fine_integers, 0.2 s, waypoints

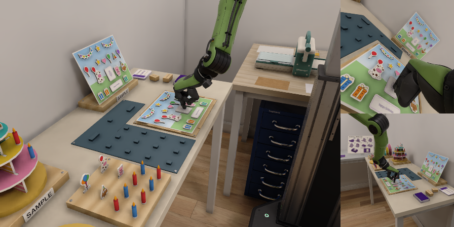R 69 -545 22, -15 -3 -99, -3 -100 4, 0, tips 21 44 80, 18 46 124, 6 43 75, -10 40 66. Base. Camera 917 -229 522, -79 -35 -51, -40 92 -1
6939,-54507,2152,30999,-448,-2262,0,2130,4373,8034,1755,4572,12376,616,4308,7488,-1009,4012,6616,0,0,0

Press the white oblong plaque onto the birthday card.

6927,-54546,2028,31001,-444,-2253,0,2140,4426,8059,1655,4968,12477,615,4308,7479,-997,3988,6643,1,0,1
